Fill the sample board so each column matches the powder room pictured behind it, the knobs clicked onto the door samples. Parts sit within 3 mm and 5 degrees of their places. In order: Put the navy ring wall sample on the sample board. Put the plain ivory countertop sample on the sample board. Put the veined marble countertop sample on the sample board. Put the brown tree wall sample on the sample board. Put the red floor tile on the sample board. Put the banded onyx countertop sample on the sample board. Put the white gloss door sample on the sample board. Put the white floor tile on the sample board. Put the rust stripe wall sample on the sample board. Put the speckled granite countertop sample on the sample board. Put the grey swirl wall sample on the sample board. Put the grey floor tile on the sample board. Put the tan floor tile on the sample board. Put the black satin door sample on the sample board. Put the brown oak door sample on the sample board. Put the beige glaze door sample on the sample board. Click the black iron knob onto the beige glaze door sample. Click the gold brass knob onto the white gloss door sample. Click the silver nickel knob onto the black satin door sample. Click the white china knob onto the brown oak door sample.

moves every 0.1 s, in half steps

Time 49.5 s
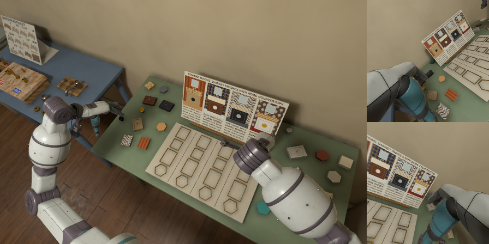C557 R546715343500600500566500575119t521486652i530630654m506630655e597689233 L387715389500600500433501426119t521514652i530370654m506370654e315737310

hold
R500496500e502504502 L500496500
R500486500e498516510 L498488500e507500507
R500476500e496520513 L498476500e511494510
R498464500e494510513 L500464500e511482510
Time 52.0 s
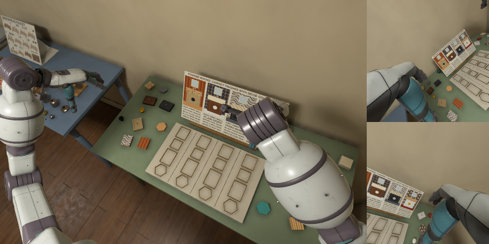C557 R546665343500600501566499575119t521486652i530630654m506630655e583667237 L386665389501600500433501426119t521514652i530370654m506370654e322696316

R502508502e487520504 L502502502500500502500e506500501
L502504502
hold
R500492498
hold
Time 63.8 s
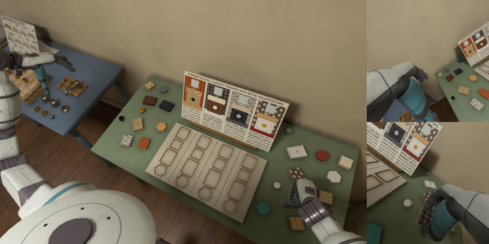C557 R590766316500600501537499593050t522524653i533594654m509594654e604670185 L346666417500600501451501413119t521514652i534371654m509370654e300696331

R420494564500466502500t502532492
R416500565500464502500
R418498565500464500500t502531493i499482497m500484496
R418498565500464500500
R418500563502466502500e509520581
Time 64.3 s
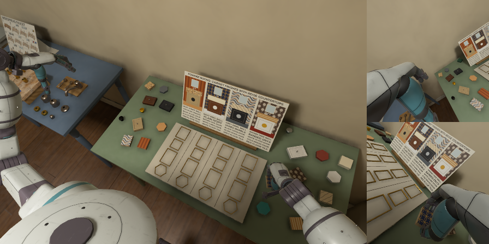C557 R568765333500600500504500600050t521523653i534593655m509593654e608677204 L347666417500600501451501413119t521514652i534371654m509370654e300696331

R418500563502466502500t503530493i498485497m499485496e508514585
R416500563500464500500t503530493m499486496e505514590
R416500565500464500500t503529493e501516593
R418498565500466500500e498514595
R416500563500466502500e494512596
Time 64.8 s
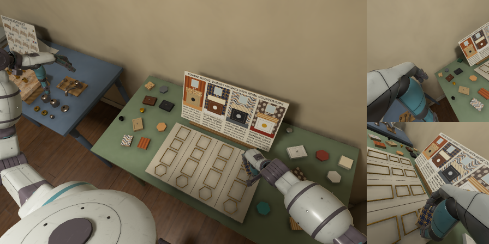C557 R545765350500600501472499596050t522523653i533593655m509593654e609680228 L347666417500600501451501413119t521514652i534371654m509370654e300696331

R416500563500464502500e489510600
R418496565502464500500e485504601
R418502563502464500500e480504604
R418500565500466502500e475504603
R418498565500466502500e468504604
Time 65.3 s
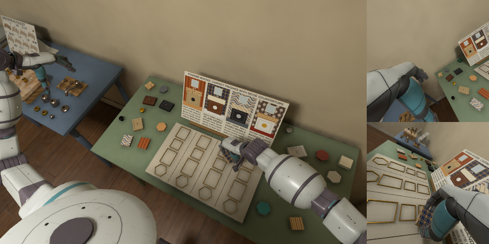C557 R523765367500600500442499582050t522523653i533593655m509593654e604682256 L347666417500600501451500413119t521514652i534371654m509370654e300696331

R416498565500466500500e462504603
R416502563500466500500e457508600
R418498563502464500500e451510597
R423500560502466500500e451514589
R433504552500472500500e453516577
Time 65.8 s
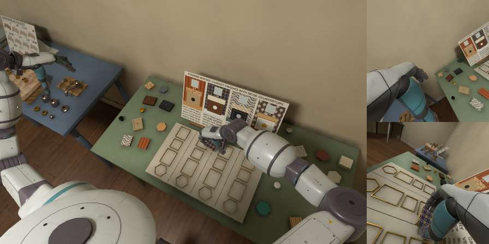C557 R500765383500600501419499559050t522523653i533593655m509593654e591684283 L347666417500600501451500413119t521514652i534371654m509370654e300696331

R446508542500478500500e458516560
R467512527502486500500e469516537
R482514513502492500500e483514519
R493510503e493508507
R500502502
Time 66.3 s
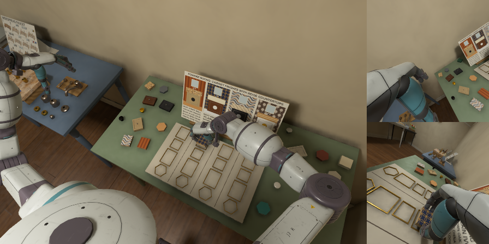C557 R492768390500600500412499548050t522523653i533593655m509593654e584688293 L347666417500600501451500413119t521514652i534371654m509370654e300696331

hold
hold
hold
R500504500
R500512500498500502500
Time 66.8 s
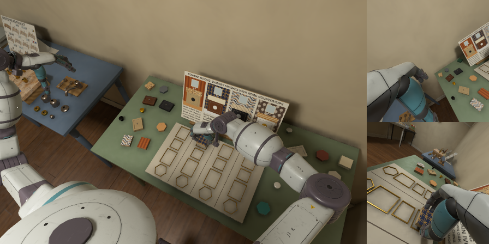C557 R492768390500600501413499549050t522523653i533593655m509593654e584688293 L347666417500600501451501413119t521514652i534371654m509370654e300696331

R500520500
R500520502
R498518500
R498514500
R500512500
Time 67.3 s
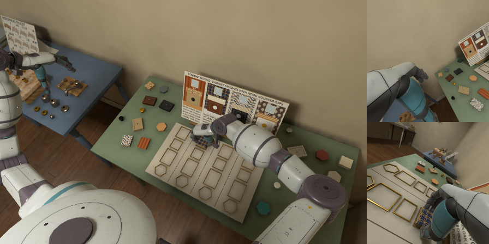C557 R492773390499600500413499549050t522523653i533593655m509593654e583691293 L347666417500600501451501413119t521514652i534371654m509370654e300696331

R500508500
R500506500
hold
Rt503530493i499485497
hold
Rt502523495i499489498m499489497
R500500500t501508499i500496499m500496499
Rt500499500i499500500m500501500
R500498500i500501500
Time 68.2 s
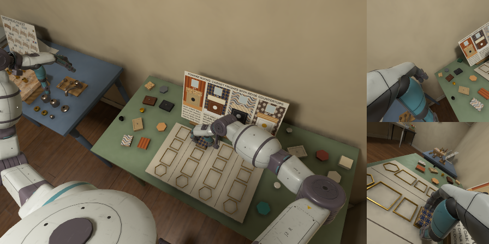C557 R492774390499600500413499549053t522521653i533594655m509594654e582692293 L347666417500600501451501413119t521514652i534371654m509370654e300696331

Rm500501500
Rt500500499i500501500
Rt500498500i500503500m500503500
Rt500493500i500507500m500507500
R500498500m500507500
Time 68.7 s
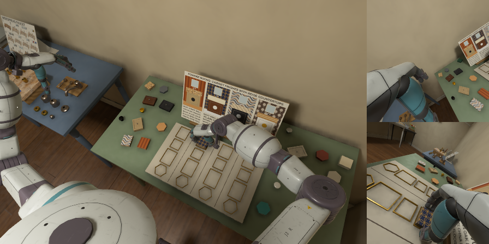C557 R492774390499600500413499549063t522516653i534600655m509600654e582692293 L347666417500600501451501413119t521514652i534371654m509370654e300696331

R500484500t500496500i500503500m500504500
R502470500t500499500m500501500e506478501
R509466497t500501500m500499500
R518474491
R539484482
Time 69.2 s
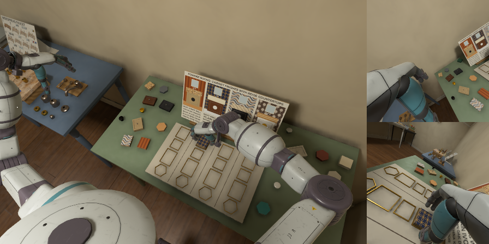C557 R494767389499600500413499549066t522515653i534601655m509601654e585688291 L346666417500600501451501413119t521514652i534371654m509370654e300696331

R563490476
R582498469500500500500e538492443
R595500463e541490436
R602500462500500498500e540494432
R602504460e536498431
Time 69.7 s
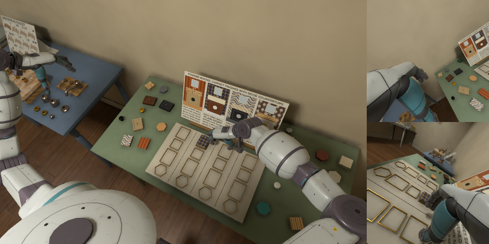C557 R518767380500600501413499548066t522515653i534601655m509601654e595686276 L347666417500600501451501413119t521514652i534371654m509370654e300697331

R602504460e532496432
R602502460e527494434
R602504460e523496437
R602504462e520496439
R602504462e520496442
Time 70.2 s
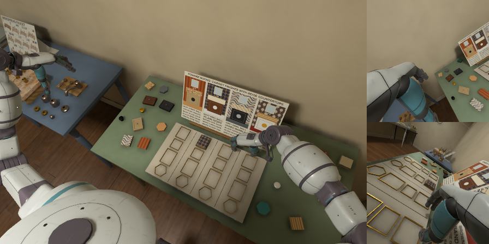C557 R546768370500600501413499548066t522515653i534601655m509601654e602685258 L347666417500600501451501413119t521514652i534371654m509370654e300696331

R602504460e517494446
R602504460e513494447
R602502462500500500500e510494451
R602504462500502500500e510496455
R603504465498508500500e509494459
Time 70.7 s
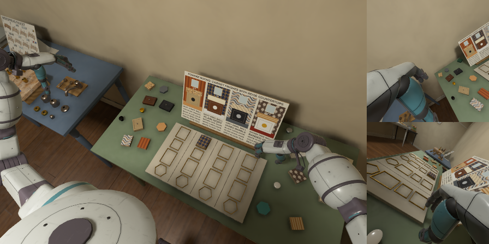C557 R574769360500600501413499550066t522515653i534601655m509601654e606684244 L347666417500600501451501413119t521514652i534371654m509370654e300697331

R602500471498514500500e509492461
R597502476500520500500e506492463
R588504482500528498500
R581500491500534498500
R570502495498536500500
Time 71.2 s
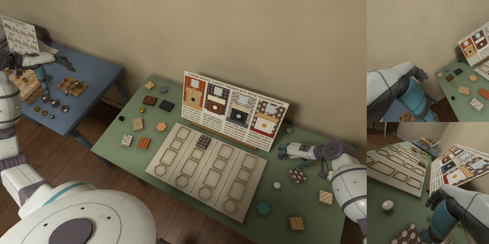C557 R598769355499600501428499569066t522515653i534601655m509601654e608683234 L347666417500600501451501413119t521514652i534371654m509370654e300696331

R563500498500538500500
R561498500500538498500
R561500500500538498500e503486480
R561500500500538498500e505484485
R561500500500538498500e503486484
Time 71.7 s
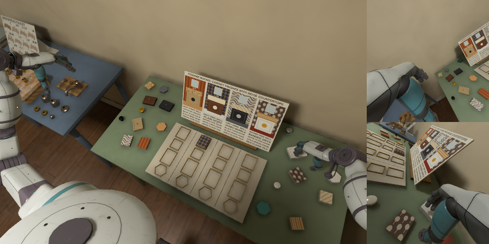C557 R614769356500600500456500590066t522515653i534601655m509601654e609680229 L347666417500600501451501413119t521514652i534371654m509370654e300696331

R561502498500538498500e502490486
R562496502502538498500e502488488
R561500500502538498500e503490492
R559502498500536498500e503490494
R561500498500536498500e502490498
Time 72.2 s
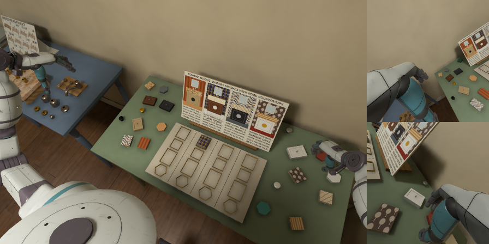C557 R631769356500600500489500599066t522515653i534601655m509601654e609678227 L347666417500600501451501413119t521514652i534371654m509370654e300697331

R561500500500538498500e502488500
R561500500500538498500e501488504
R561502500500538500500e501490506
R563498500502538498500
R559502500500538498500
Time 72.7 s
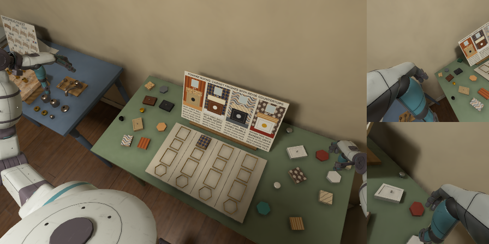C557 R647769356499600501525499597066t522515653i534601655m509601654e610675228 L347666417500600501451501413119t521514652i534371654m509370654e300697331

R561500500500538498500
R559500502500536498500
R553506501498532498500
R542510501498528498500
R530516501500520498500
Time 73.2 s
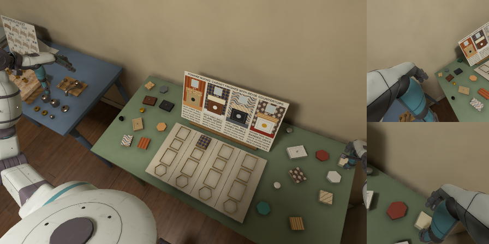C557 R661770356499600501552500585066t522515653i534601655m509601654e609675233 L347666417500600501451501413119t521514652i534371654m509370654e300696331

R518520499500512498500e497502516
R506514499
R502504500
hold
hold
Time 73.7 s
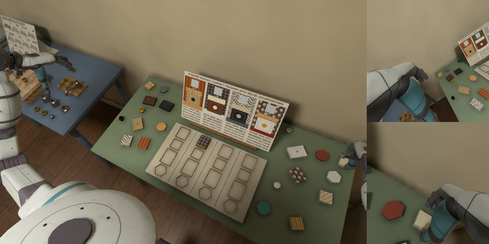C557 R663773356500600501555499584066t522515653i534601655m509601654e609676235 L347666417500600501451501413119t521514652i534371654m509370654e300696331

hold
hold
R502512500
R502524500
R502530500
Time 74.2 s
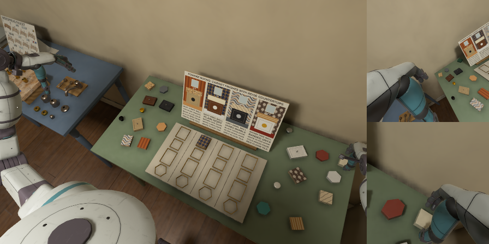C557 R663776356500600501555500584066t522515653i534601655m509601654e609677236 L347666417500600501451501413119t521514652i534371654m509370654e300696331

R502526500
R500516500
hold
R500498500500502500500
hold
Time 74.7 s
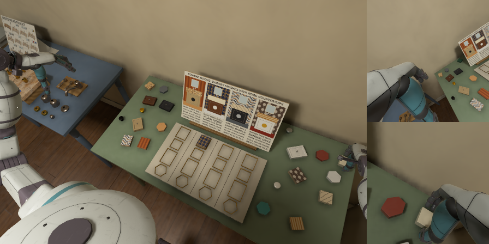C557 R663779356500600501555500583066t522515653i534601655m509601654e608678237 L347666417500600501451501413119t521514652i534371654m509370654e300696331

hold
Rt500502500i500498500m500499500
R500502502t500505500i500495500m500495500
Rt500508500i500492500m500492500
Rt500510500i500490500m500490500
Rt500511500i500489500m500489500
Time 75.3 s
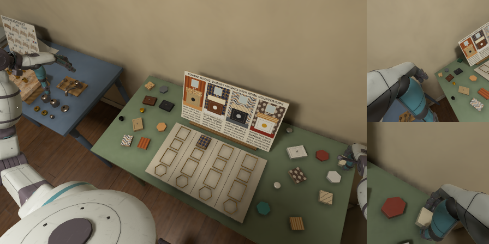C557 R663779357500600501555500583048t522523653i534592655m509592654e608679237 L347666417500600501451501413119t521514652i534371654m509370654e300696331

Rt500504500i500495500m500495500
Rt500504499m500498499
R500498498t501517496i499492498m499493497
R500486498t502530492i498486496m499487495
R498468500500498500500t503533491i498484496m499485495
R489452502500494500500t503534491i498482496m500483495
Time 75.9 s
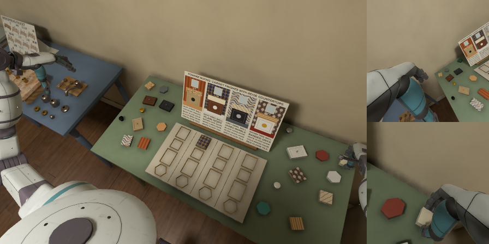C557 R663776356500600501555499583044t522526653i533590654m509590654e609677236 L347666417500600501451501413119t521514652i534371654m509370654e300696331

R480448501500488500500t503533491
R468454499500480500500e506476475
R456466499500472502500m499484495e504480476
R445482499500466502500
R443492501500464502500
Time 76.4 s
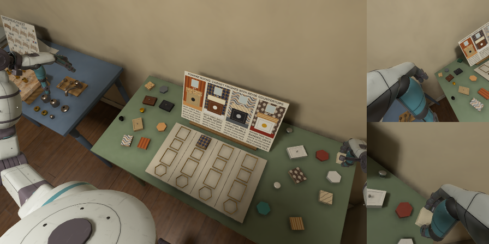C557 R654766356500600501537499593044t522525653i533589655m509589654e610673230 L346666417500600501451501413119t521514652i534371654m509370654e300696331

R439500500500462502500t503532491i499483496m499485495
R437498502500462502500
R437500500500462502500
R437500502500462502500
R439502500500462502500t503531492i498484496
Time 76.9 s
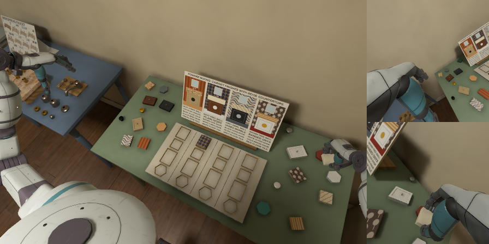C557 R637765356501600500503500600044t522525653i534589655m509590654e610675226 L347666417500600501451501413119t521514652i534371654m509370654e300696331

R437502500500462502500e500506500
R439500500500462502500e499504504
R437500502500462502500e499508506
R437498504500462502500t502530492m500486496e499510508
R437504500500462502500e498512512
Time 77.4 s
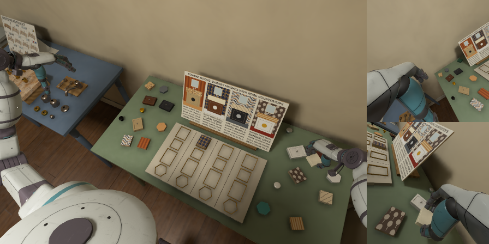C557 R621766356501600501469500595044t522525653i533589655m509590654e609677227 L347666417500600501451501413119t521514652i534371654m509370654e300696331

R439498500500462502500
R439498500500462502500
R437502500498462502500
R437500502498462500500
R437498502500462500500
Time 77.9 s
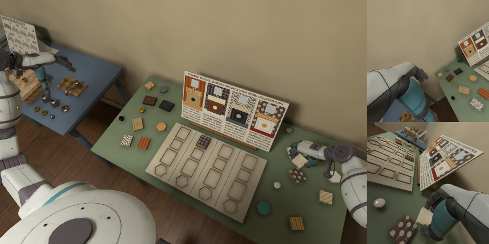C557 R604765356501600501438500578044t521525653i534589655m509590654e609679230 L347666417500600501451501413119t521514652i534371654m509370654e300696331

R437500502500462502500e498506526
R431500503500462502500e497504530
R418498506498466502500e497504532
R407500511498472500500e497506532
R398500515500478500500e495506532
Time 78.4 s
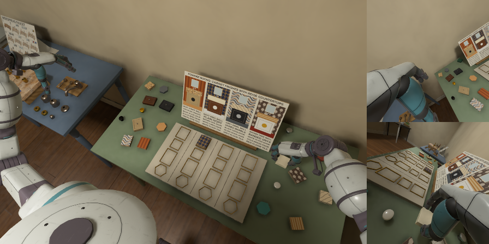C557 R584766357501600501416500555044t521525653i534589655m509590654e608681238 L347666417500600501451500413119t521514652i534371654m509370654e300696331

R394498517500486502500e495504532
R393496519500492502500e494504534
R391502518e494506536
R393498523e492504537
R393498523e491504541
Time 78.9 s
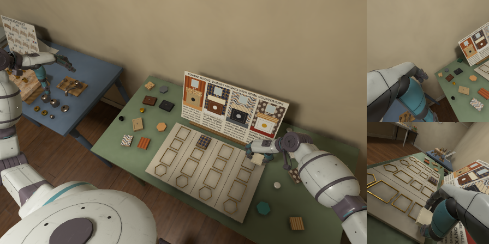C557 R555766361500600500412500548044t521525653i534589655m509590654e606682247 L347666417500600501451501413119t521514652i534371654m509370654e300696331

R393500523e488504545
R393500521e488506549
R393494523e485504552
R393502521e483508556
R393498523e478506559
